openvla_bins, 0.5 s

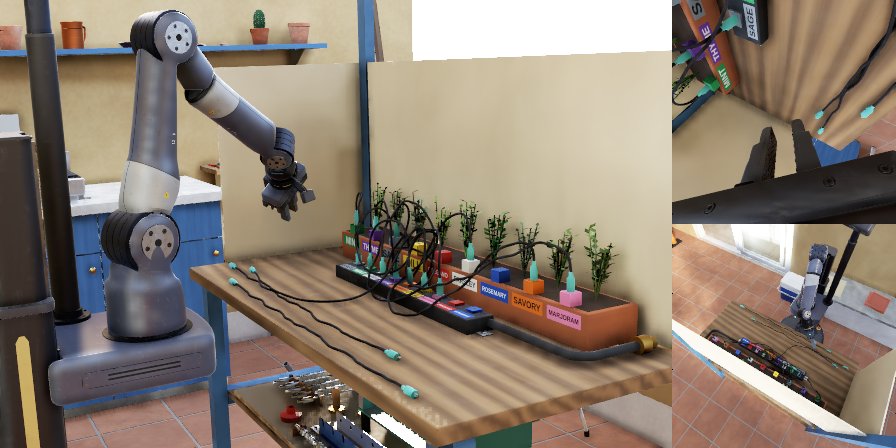R -107 -30 1917, 6 56 82, -51 73 -46, 20. Base. Camera 505, -4 -98 -19

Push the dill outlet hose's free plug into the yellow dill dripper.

87 150 179 126 149 198 46 128 128 128
